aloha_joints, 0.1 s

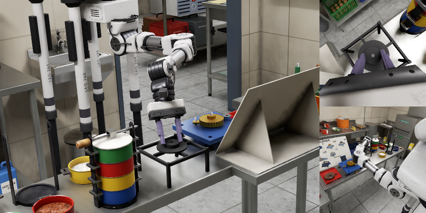R joints -1 95 92 68 103 64 -38, 866 -417 106, 43 -30 -85, -56 -83 1, 44. Torso joints 679. Camera 1888 -1534 760, -65 68 -34, 74 67 -5
[-0.012, 1.659, 1.597, 1.192, 1.802, 1.118, -0.665, 0.40, 0.679]

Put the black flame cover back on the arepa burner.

[-0.012, 1.659, 1.597, 1.192, 1.801, 1.118, -0.664, 0.31, 0.679]
